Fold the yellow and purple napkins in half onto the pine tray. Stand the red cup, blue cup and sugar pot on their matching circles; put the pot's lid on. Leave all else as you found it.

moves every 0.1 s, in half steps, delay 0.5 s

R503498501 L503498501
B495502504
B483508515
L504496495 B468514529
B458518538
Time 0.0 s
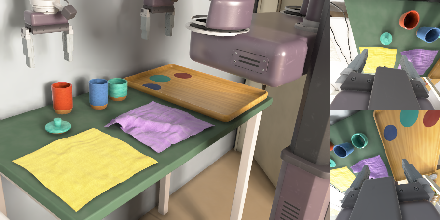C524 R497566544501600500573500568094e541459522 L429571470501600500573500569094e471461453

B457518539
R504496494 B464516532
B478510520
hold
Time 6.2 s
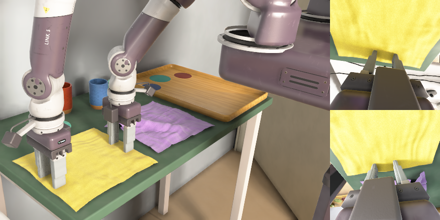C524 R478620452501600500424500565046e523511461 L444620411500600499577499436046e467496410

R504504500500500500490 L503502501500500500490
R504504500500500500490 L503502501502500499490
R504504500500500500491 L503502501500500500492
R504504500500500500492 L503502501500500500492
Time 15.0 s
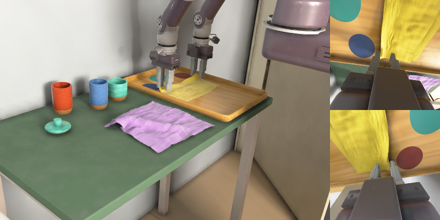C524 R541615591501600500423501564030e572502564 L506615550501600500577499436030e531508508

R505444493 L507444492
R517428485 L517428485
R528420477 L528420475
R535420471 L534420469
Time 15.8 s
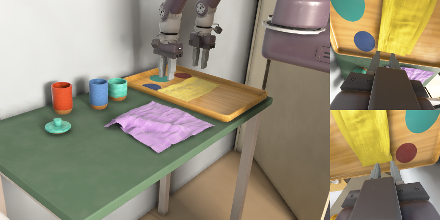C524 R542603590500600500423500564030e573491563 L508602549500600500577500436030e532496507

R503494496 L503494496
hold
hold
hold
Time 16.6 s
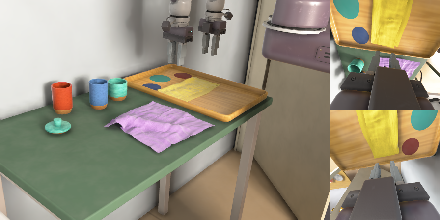C524 R549589584501600500423501564030e578473559 L514588543501600500577499436030e537478503

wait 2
R498500487500502500516 L497502486500502500516
R493504472 L491504473
R482508446 L481510449500504500500
R470512423 L473514429500504500500
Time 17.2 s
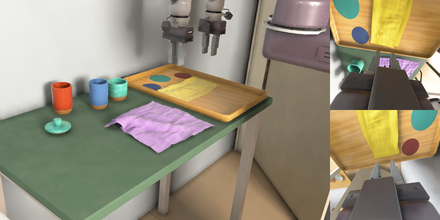C524 R549589584501600500423501564030e578473559 L514588543501600500577499436030e537478503

R464516406 L464516411501506502500
R461518397498500501500 L462518403501506502500
R462520394 L461522401500504500500
R462520394 L461522401
R461520392 L461520401498502501500
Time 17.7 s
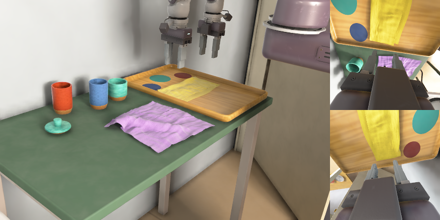C524 R546590577501600500424501565046e574473553 L512590536501600500575499434046e533477499

R461520392 L462520398
R462518394 L463520400
R460518395 L461520401498498501500
R459518393 L461520401498496501500
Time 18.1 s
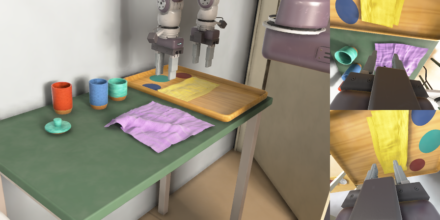C524 R538595556501600500424501565046e567476541 L504595517501600501573500432046e525475490

R461520397 L462520403
R464518404499502503500 L465520410499496503500
R470516414 L470518419
R477510438498502501500 L479510441498498501500
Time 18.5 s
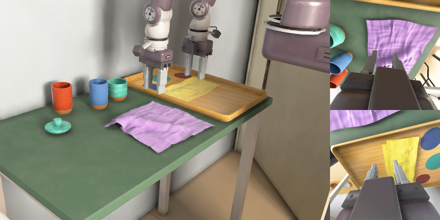C524 R531599537501600500424501565046e562479530 L496598499501600500573500431046e518476482

R487506462 L486504464
R495502482 L495502485
hold
hold
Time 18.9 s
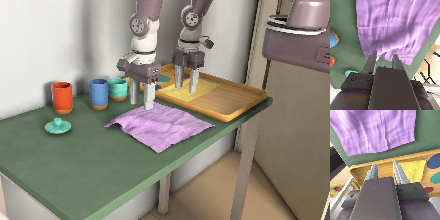C524 R523603516501600500424501565046e557485515 L488603479501600501574500433046e509479469

hold
hold
R503498501
R504498503 L502496504
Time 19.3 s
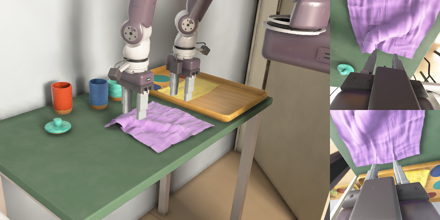C524 R519605507501600500425501566046e556488509 L485605470501600500575500434046e506481463

hold
hold
hold
R503510501 L504510500
R503524501501502502500 L508524498
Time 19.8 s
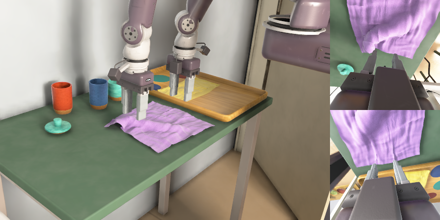C524 R519605507501600500425501566046e556488509 L485605470501600500575500434046e506481463

R503544501499504503500 L512542496500502500500
R503554501498504501500 L513554495500504500500
R504552503500504500500 L509550500
R503538501 L504536503501502502500
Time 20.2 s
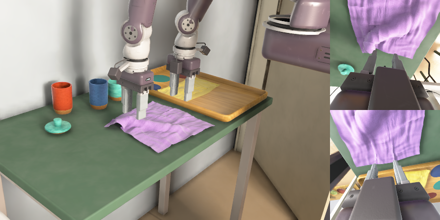C524 R519605507501600500425501566046e556488509 L485605470501600500575500434046e506481463

R502524499 L498524505
R502516499 L496516506
R503510501 L498510505
R503508501 L499506503
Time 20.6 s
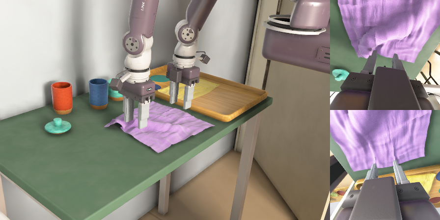C524 R519613507501600499426501567046e555495509 L486613470501600500574499433046e504488464

R503506501 L499508503
R503508501500500500490 L499508503500500500490
R503506501500500500490 L499508503501500502490
R501506502500500500490 L501506502501500502490
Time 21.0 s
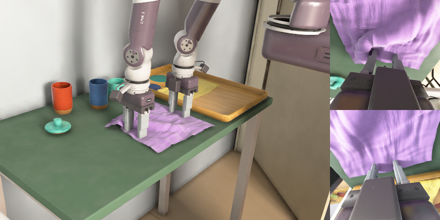C524 R519620507500600500427500568046e554502509 L486620471501600500573500432046e503495465

R501506502500500500490 L501508502502500499490
R501508502500500500490 L499508503502500499490
R501506502498500501490 L499508503501500502490
R503506501498500501491 L501506502501500502491
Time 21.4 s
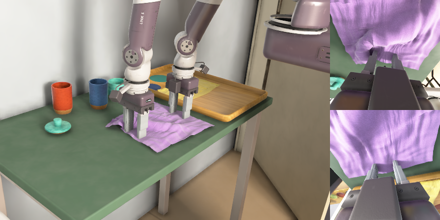C524 R519620507500600500427500568037e554502509 L486620471501600499573499432036e503495465

R503504501500500500491 L501506502500500500491
R503504501500500500495 L499506503500500500495
hold
L497506504503500501500
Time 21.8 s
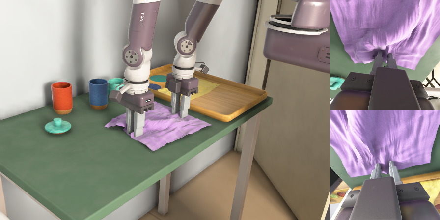C524 R519620507500600500427500568017e554503509 L486620471501600500573499432018e503495465

hold
hold
hold
R504498503 L496498502
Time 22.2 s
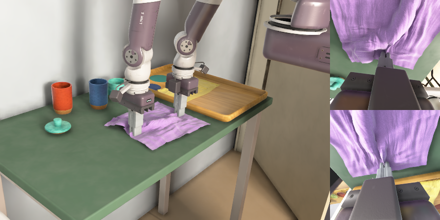C524 R519620507500600500427500568002e554502509 L486620471501600499573499432002e503495465

R506486504 L496488500
R508462507 L496464497
R510438506 L497438495
R510414506 L500414496
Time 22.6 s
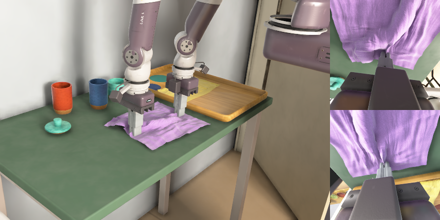C524 R519620507500600500427500568002e554502509 L486620471501600500573499432002e503495465

R509400504 L503400496
R506390504 L502388499
R508390503 L504388500
R522402509 L519402506
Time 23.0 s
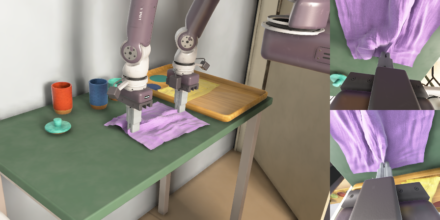C524 R520615508500600499427500568002e555499510 L485615470500600500573500432002e503492464

R541424515501498497500 L539424511
R567454526 L567452522
R589478533 L590476531499498498500
R603494540502498499500 L604492537
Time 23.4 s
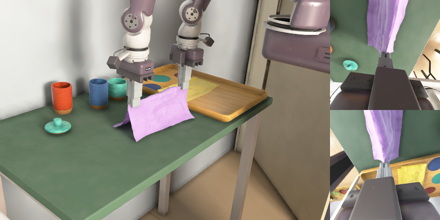C524 R521592509499600499427500568002e560476511 L485592470500600501573501432002e511469461

R608500541 L609498539500498500500
R610502540 L613500537500498500500
R610500540501498497500 L613500537
R610500540e525480537 L614500539499498498500e536496527
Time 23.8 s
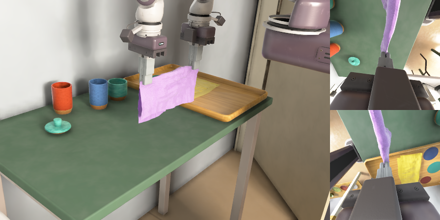C524 R530581512499600499427500568002e566465512 L494581473500600501573500432002e518460462

R608502541501498497500e528484537 L614500539e566494547
R608502541 L614500539500498500500e579498545
R611502542502498499500 L614500539500498500500
R613500541 L614498539
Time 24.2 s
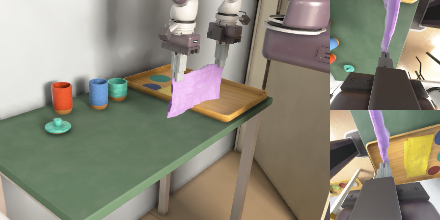C524 R552581520499600499426500567002e574458518 L516581481500600500574500433002e529456470

R608502540501496497500 L611498538501498497500
R597508541 L602504538
R583516536 L587512534500498496500
R552530532 L554526531
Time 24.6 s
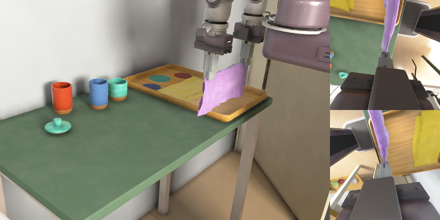C524 R577581530500600500425500566002e584454528 L542581490499600500575501434002e547454483

R518540531 L520538530499498498500
R483546533504498498500 L487546531
R462548535 L464548536
R450546539 L452546538
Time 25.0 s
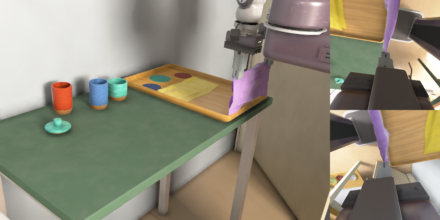C524 R595582537500600499424500565002e591454538 L561582497499600500576501435002e561455487

R446540543 L447544541
R446538543 L445542542
R446538543 L447540541
R444538544 L447540541
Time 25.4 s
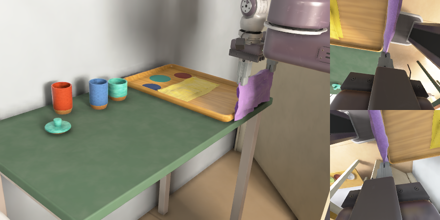C524 R598591544501600500423501564002e591463549 L563590504500600500577500436002e565462494

R445538542e512544489 L447542541e452542547
R443538542e535556471 L447542541e453546540
R445534542e517554485 L449542537e460548523
R451532541 L451538536e468548512
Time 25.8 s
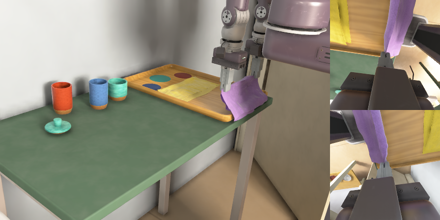C524 R586601554501600500423501564002e585474554 L551600514501600500577499436002e554474504

R455530534 L455536532
R464520527 L465526524
R477512516499500503528 L480516513501500502528
R490504507 L490506503
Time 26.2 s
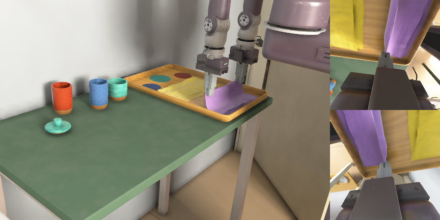C524 R575610563501600500423501564002e587484552 L540609523501600500577499436002e544482511

hold
hold
R498496496
R497490499 L500492500
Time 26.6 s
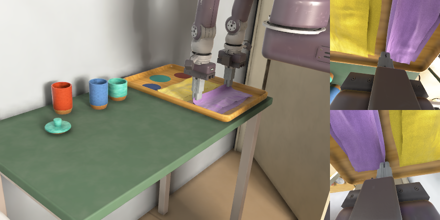C524 R568615569501600499423501564010e584491555 L533615529501600500577499436017e541489512

R499480498 L500480500
R501462497 L501462497
R505444493 L505446493
R517430485 L517430485
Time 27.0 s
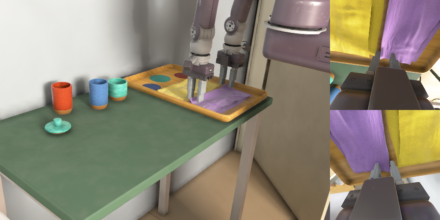C524 R567615569500600499423501564030e584491555 L533615529500600500577500436030e540490512

R528422477 L528420477
R535422471 L534422469
R536432468 L536432468
R528452475 L528452475
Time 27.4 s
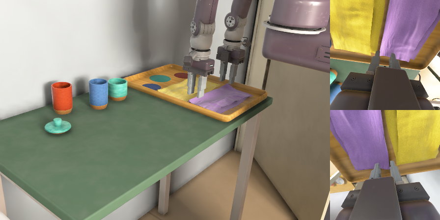C524 R567608569500600499423500564030e585485554 L533608529500600500577500436030e541483511

R517470485 L517470485
R507484492 L507486492
L503496496
hold
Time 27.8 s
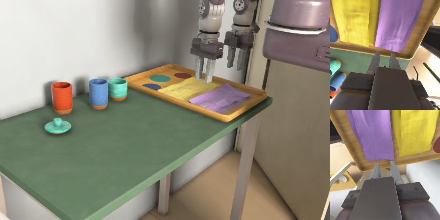C524 R574593564499600500423500564030e592469548 L539592523500600501577501436030e546467506

hold
hold
hold
hold
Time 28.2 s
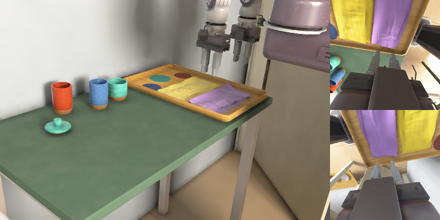C524 R576589562500600499423500564030e594466547 L541588522500600500577500436030e548463504

R500498496 L500498496
hold
hold
hold
B500504500
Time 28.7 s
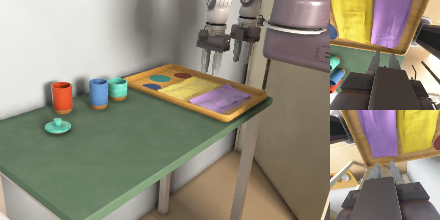C524 R576589562500600499423500564030e594466546 L542589522500600500577500436030e548464504

B500512500
R498498496 L498500496 B500520500
B500518500
B503510500
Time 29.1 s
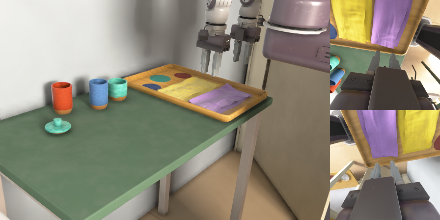C524 R576589562500600499423500564030e594466546 L541589521500600500577500436030e548463504

B512503500
B527500500
B540501500
B546502501
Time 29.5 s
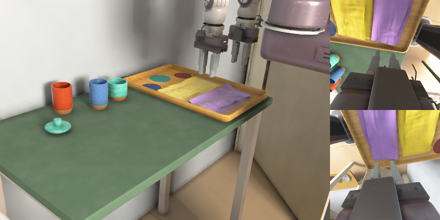C524 R571589557500600499423501564030e590466541 L537589516500600500577500436030e544464499

B543502501
B533502501
B518501500
hold
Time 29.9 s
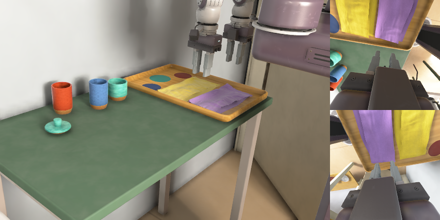C524 R567588560499600500423500564030e585466544 L533588520499600500577501436030e540464502

hold
hold
hold
hold
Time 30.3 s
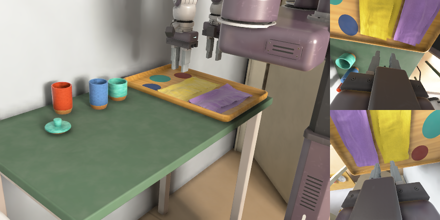C524 R551589571501600499423501564030e571466554 L517589530501600500577499436030e526464512

hold
hold
hold
hold
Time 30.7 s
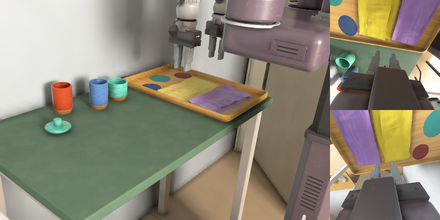C524 R553589570500600499423500564030e571466555 L519588530500600500577500436030e525464513

hold
R504498503500508500500 L489500496503494501540
R510496506500516500500 L478500491505484502540
R521494510500532500500 L457500481508468503540
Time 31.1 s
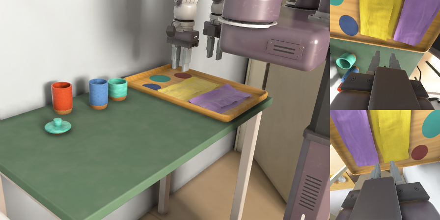C524 R552589571500600499423500564030e571466555 L518589530500600500577500436030e525464513

R528492515500546500500 L438500475511456504517
R535490520500558500500 L420500471513444504500
R539488523502564499500 L409502467516438505500
R540490525501566497500 L403502464517436507500
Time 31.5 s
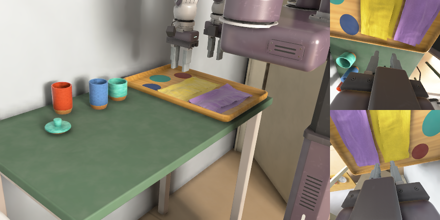C524 R553589571500600499427501568030e571465556 L516589529499600502580502440066e523464512

R540490525499566498500 L402502462519436506500
R541490524500566500500 L400502461519436506500
R541490524502566499500 L400502461518436509500
R541490524502566499500 L397500460518436509500
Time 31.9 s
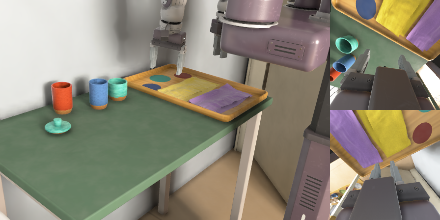C524 R559587575499600499453501588030e574464558 L503589525495600508595507468083e516463508

R541490524499566498500 L395500461520436508500
R540490525499566498500 L392500460522438509500
R540490527500566500500 L392500459523438511500
R541488524500566500500 L391500457523440511500
